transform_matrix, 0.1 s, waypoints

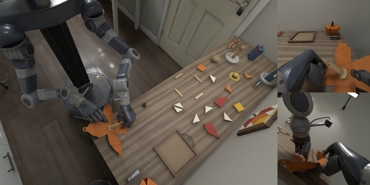R 592 -44 75, 77 21 -60, 58 15 80, 22, tips 14 21 125, 15 72 125, 6 44 74, -10 40 66, -21 39 60. L 661 18 14, 17 -55 -82, -96 -28 -1, 0, tips 21 -44 80, 17 -47 124, 6 -43 75, -10 -40 66, -22 -38 60. Base. Camera 839 -81 802, -33 34 -88, 59 80 8
right matrix: -0.258 0.581 0.772 0.592 0.966 0.155 0.206 -0.044 0.000 0.799 -0.601 0.075; gripper: 0.022; thumb: 0.014 0.021 0.125; index: 0.015 0.072 0.125; middle: 0.006 0.044 0.074; ring: -0.010 0.040 0.066; little: -0.021 0.039 0.060
left matrix: 0.224 -0.961 0.165 0.661 -0.787 -0.278 -0.552 0.018 0.576 -0.007 -0.818 0.014; gripper: 0.000; thumb: 0.021 -0.044 0.080; index: 0.017 -0.047 0.124; middle: 0.006 -0.043 0.075; ring: -0.010 -0.040 0.066; little: -0.022 -0.038 0.060
base: 0.000 0.000 0.000

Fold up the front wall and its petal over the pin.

right matrix: -0.214 0.588 0.780 0.574 0.977 0.128 0.172 -0.039 0.002 0.799 -0.601 0.059; gripper: 0.020; thumb: 0.015 0.023 0.124; index: 0.015 0.072 0.126; little: -0.021 0.039 0.059
left matrix: 0.230 -0.960 0.158 0.660 -0.790 -0.279 -0.547 0.018 0.569 0.001 -0.822 0.010; thumb: 0.022 -0.044 0.080; index: 0.016 -0.053 0.126; little: -0.022 -0.038 0.059
